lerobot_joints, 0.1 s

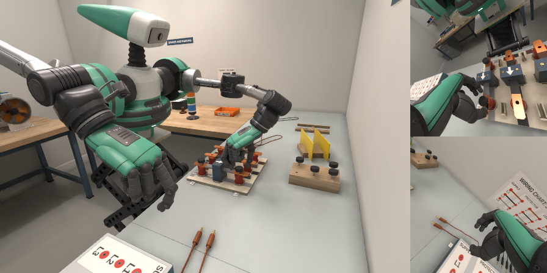R joints 24 131 -25 117 -50 31 173, 457 -412 993, 0 1 -100, 99 16 0, 40, tips 15 19 124, 24 74 125, 6 74 126, -10 41 66, -22 39 60. L joints 94 7 -86 59 120 -95 -99, 482 -48 879, 0 0 -100, 88 48 0, 35, tips 16 -22 125, 24 -71 126, 7 -71 125, -10 -40 66, -22 -39 59. Torso joints 200. Base. Camera 701 -630 1216, -47 81 -36, 88 48 -6
{"right_j1.pos": 23.5, "right_j2.pos": 131.0, "right_j3.pos": -25.2, "right_j4.pos": 116.6, "right_j5.pos": -50.2, "right_j6.pos": 30.6, "right_j7.pos": 172.5, "right_grip.pos": 41, "right_thumb_x.pos": 14.6, "right_thumb_y.pos": 19.5, "right_thumb_z.pos": 124.5, "right_index_x.pos": 24.3, "right_index_y.pos": 74.1, "right_index_z.pos": 125.4, "right_middle_x.pos": 6.4, "right_middle_y.pos": 74.1, "right_middle_z.pos": 125.6, "right_ring_x.pos": -10.1, "right_ring_y.pos": 40.6, "right_ring_z.pos": 66.1, "right_little_x.pos": -21.5, "right_little_y.pos": 39.3, "right_little_z.pos": 59.6, "left_j1.pos": 93.9, "left_j2.pos": 7.0, "left_j3.pos": -86.4, "left_j4.pos": 58.5, "left_j5.pos": 119.7, "left_j6.pos": -95.3, "left_j7.pos": -98.7, "left_grip.pos": 36, "left_thumb_x.pos": 15.7, "left_thumb_y.pos": -21.5, "left_thumb_z.pos": 124.6, "left_index_x.pos": 23.8, "left_index_y.pos": -71.4, "left_index_z.pos": 125.7, "left_middle_x.pos": 6.6, "left_middle_y.pos": -71.3, "left_middle_z.pos": 125.0, "left_ring_x.pos": -10.2, "left_ring_y.pos": -40.1, "left_ring_z.pos": 66.0, "left_little_x.pos": -21.7, "left_little_y.pos": -38.6, "left_little_z.pos": 59.3, "t1.pos": 199.8, "forward.pos": 0.0, "left.pos": 0.0, "turn_left.pos": 0.0}

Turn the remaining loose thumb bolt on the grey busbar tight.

{"right_j1.pos": 23.6, "right_j2.pos": 131.0, "right_j3.pos": -25.3, "right_j4.pos": 116.6, "right_j5.pos": -50.2, "right_j6.pos": 30.6, "right_j7.pos": 172.5, "right_grip.pos": 42, "right_thumb_x.pos": 14.5, "right_thumb_y.pos": 19.6, "right_thumb_z.pos": 124.5, "right_index_x.pos": 24.3, "right_index_y.pos": 74.1, "right_index_z.pos": 125.4, "right_middle_x.pos": 6.3, "right_middle_y.pos": 74.0, "right_middle_z.pos": 125.6, "right_ring_x.pos": -10.1, "right_ring_y.pos": 40.6, "right_ring_z.pos": 66.2, "right_little_x.pos": -21.4, "right_little_y.pos": 38.7, "right_little_z.pos": 59.5, "left_j1.pos": 95.0, "left_j2.pos": 10.0, "left_j3.pos": -84.8, "left_j4.pos": 65.9, "left_j5.pos": 120.5, "left_j6.pos": -95.0, "left_j7.pos": -93.7, "left_grip.pos": 35, "left_thumb_x.pos": 15.7, "left_thumb_y.pos": -21.6, "left_thumb_z.pos": 124.1, "left_index_x.pos": 23.9, "left_index_y.pos": -71.0, "left_index_z.pos": 125.6, "left_middle_x.pos": 6.6, "left_middle_y.pos": -71.4, "left_middle_z.pos": 125.0, "left_ring_x.pos": -10.4, "left_ring_y.pos": -40.3, "left_ring_z.pos": 65.6, "left_little_x.pos": -21.1, "left_little_y.pos": -38.8, "left_little_z.pos": 59.1, "t1.pos": 199.9, "forward.pos": 0.0, "left.pos": 0.0, "turn_left.pos": 0.0}
